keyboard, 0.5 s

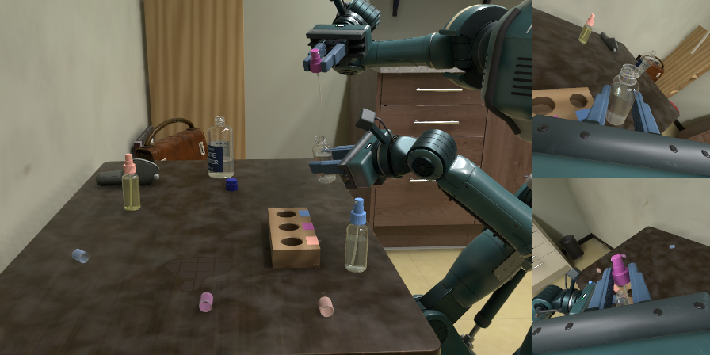R 90 83 964, -48 37 -79, -85 0 52, 23. L 100 250 931, -72 22 66, 57 -36 74, 32. Base. Camera 1111, 0 29 96, 100 0 0

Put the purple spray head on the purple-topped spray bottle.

R> a4 f11 s27 x5 L> x10
